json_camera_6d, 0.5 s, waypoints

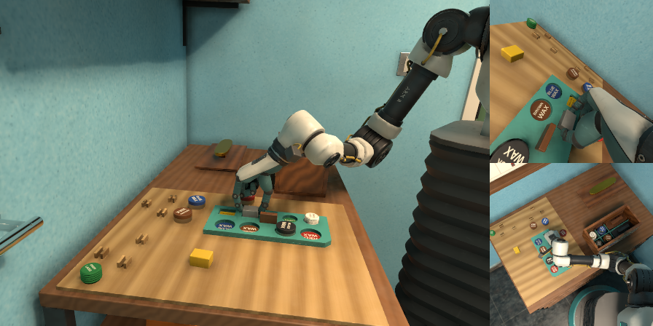R 14 108 796, -4 95 32, -99 -8 11, 20, tips 15 23 124, 15 70 125, 6 45 62, -10 43 56, -22 41 51. Base. Camera 395, 5 -95 -32
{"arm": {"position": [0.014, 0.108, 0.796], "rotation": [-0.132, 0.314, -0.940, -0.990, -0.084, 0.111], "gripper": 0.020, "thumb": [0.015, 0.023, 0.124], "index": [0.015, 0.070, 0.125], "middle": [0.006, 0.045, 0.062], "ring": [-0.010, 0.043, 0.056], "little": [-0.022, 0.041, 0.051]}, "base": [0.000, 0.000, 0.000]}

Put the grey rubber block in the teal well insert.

{"arm": {"position": [0.014, 0.108, 0.796], "rotation": [-0.132, 0.315, -0.940, -0.990, -0.080, 0.112], "gripper": 0.025, "thumb": [0.015, 0.018, 0.124], "index": [0.015, 0.075, 0.126], "middle": [0.007, 0.045, 0.062], "ring": [-0.010, 0.044, 0.056], "little": [-0.021, 0.040, 0.052]}, "base": [0.000, 0.000, 0.001]}
